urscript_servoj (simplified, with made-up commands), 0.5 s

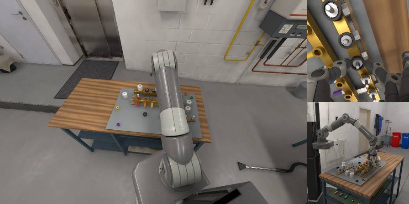R joints 11 54 -13 74 -4 63 10, 693 -223 101, 0 0 -100, 59 -81 0, 29, tips 0 -28 176, 30 109 169, 0 25 177, -30 108 170. Torso joints 837. Base. Head -22 51. Camera 10 127 861, 59 -24 -77, -38 -92 0
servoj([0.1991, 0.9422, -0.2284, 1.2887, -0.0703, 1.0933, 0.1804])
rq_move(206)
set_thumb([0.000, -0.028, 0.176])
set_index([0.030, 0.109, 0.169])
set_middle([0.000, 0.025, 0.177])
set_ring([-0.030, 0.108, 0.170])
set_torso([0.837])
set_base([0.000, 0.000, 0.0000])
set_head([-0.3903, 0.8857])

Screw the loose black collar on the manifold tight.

servoj([0.1743, 0.9504, -0.2716, 1.2819, -0.0313, 1.1070, 0.3480])
rq_move(193)
set_thumb([0.000, -0.033, 0.176])
set_index([0.030, 0.112, 0.168])
set_middle([0.000, 0.028, 0.178])
set_ring([-0.030, 0.113, 0.167])
set_base([0.000, 0.000, 0.0003])
